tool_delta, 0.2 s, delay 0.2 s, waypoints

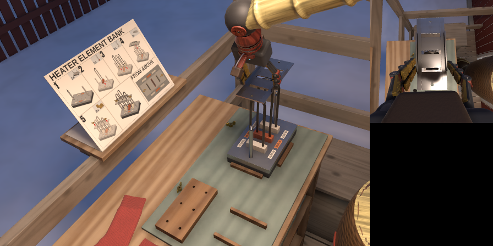R 155 594 835, 23 90 37, 83 1 -56, 89. Camera 936, -8 66 75, 99 12 0

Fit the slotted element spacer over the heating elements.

R478501547500499500491
